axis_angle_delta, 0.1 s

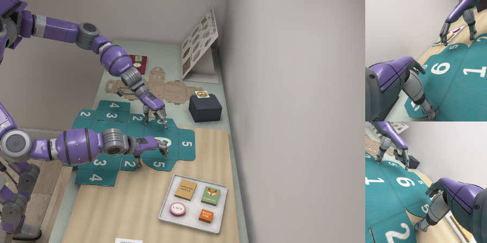R 676 -191 49, 28 20 -94, 77 53 34, 83, tips 15 -4 124, 21 94 125, 4 94 125, -12 95 122. L 681 24 46, 26 -17 -95, -77 55 -31, 72, tips 6 18 120, 15 -94 125, 6 -43 74, -10 -40 66. Base. Camera 713 -1324 1038, 4 81 -58, 99 2 10

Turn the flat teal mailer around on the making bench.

right position: 0.1 -0.2 -0.3; rotation: -0.43 -0.56 0.71 0.2; gripper: 8.5; thumb: -0.3 -0.1 0.0; middle: 0.0 0.0 0.0; ring: 0.0 0.0 0.0
left position: 0.4 -1.0 0.0; rotation: -0.82 -0.57 0.02 1.9; gripper: 5.5; thumb: 1.5 -3.0 0.4; index: 0.0 0.0 0.0; middle: 0.0 0.0 0.0; ring: -0.1 0.0 0.0
base: 0.0 0.0 0.0
